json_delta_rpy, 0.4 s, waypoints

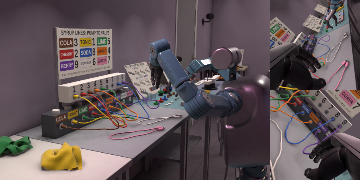R 518 -141 142, 15 4 -99, 97 21 15, 24, tips 15 27 124, 23 67 126, 7 66 126. L 423 369 288, 9 -17 -98, -58 79 -19, 25, tips 15 -27 124, 24 -67 126, 6 -67 125. Base. Camera -125 1693 520, 44 -88 -18, -90 -45 0

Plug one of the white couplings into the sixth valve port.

{"right": {"position": {"x": -30.4, "y": 2.7, "z": -42.9}, "rotation": {"roll": 1.1, "pitch": 6.1, "yaw": -27.0}, "thumb": {"thumb_x": 0.1, "thumb_y": -0.9, "thumb_z": 0.1}, "index": {"index_x": 0.0, "index_y": 0.1, "index_z": 0.0}, "middle": {"middle_x": 0.0, "middle_y": 0.1, "middle_z": 0.0}}, "left": {"position": {"x": 0.2, "y": 0.3, "z": -0.2}, "thumb": {"thumb_x": 0.1, "thumb_y": 0.5, "thumb_z": 0.2}, "index": {"index_x": 0.0, "index_y": 0.1, "index_z": 0.0}, "middle": {"middle_x": 0.0, "middle_y": 0.4, "middle_z": 0.2}}}
